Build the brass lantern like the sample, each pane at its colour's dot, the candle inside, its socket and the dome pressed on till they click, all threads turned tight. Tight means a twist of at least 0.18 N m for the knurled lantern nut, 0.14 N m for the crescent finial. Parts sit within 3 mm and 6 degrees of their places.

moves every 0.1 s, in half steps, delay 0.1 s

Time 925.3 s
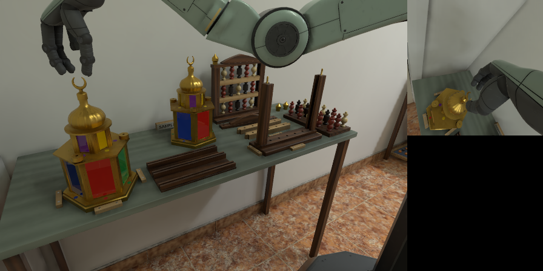C525 R431525386500600500409500541043t519525648i531587650m508586650r487549580e535510375

Ri500499500
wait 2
R502512500
R502528500
R500538500
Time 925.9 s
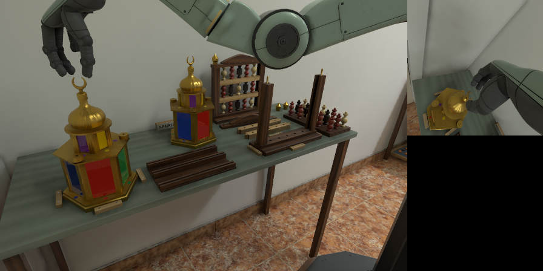C525 R431526386500600500409500541041t520526649i531586650m509586650r487549580e536510375

R500540500
R500538500
R502534500t500502500i500499500m499499500
R500526500t500501500i499500500m499500500
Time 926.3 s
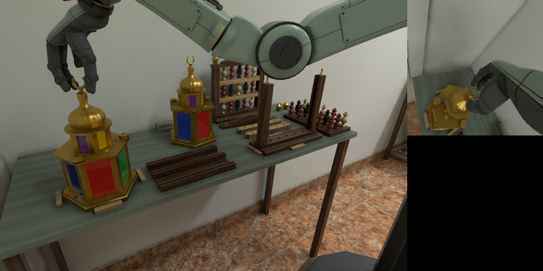C525 R431535386500600500409500541041t520526649i531586650m509586650r487549580e538515375

R500520500t500509498i499496499m500496499r500500499
Rt500501500i500499500m500499500r500499500
R500502500t500501500
Rt501509498i500496499m500496499r500500498
